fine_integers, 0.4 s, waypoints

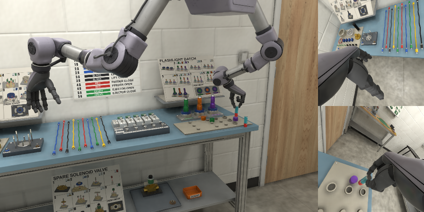R 99 -470 968, 0 0 -100, -78 -62 0, 4, tips 14 33 124, 22 60 126, 5 44 67, -11 41 59, -27 37 54. L 492 451 1140, -37 -5 -93, -93 -7 37, 96, tips 15 12 123, 26 -105 124, 5 -106 125, -16 -106 122, -40 -102 103. Base. Camera -441 945 1402, 60 -75 -28, -79 -61 -3
9922,-46965,96843,28310,-13614,-10,445,1396,3253,12389,2159,6004,12572,500,4391,6707,-1150,4063,5938,-2711,3742,5412,49163,45104,114036,20828,-19172,-3486,9600,1502,1198,12309,2592,-10543,12443,500,-10620,12530,-1612,-10634,12168,-3972,-10203,10318,0,0,0

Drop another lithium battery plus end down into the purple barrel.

18038,-49983,101854,29856,-9834,-29,0,1579,4154,12167,2056,4966,12235,500,4393,6304,-1151,4177,5660,-2714,3857,5190,49161,45109,114040,20829,-19173,-3488,9600,1501,1198,12309,2592,-10543,12443,500,-10620,12530,-1612,-10634,12168,-3972,-10203,10318,-4,13,1
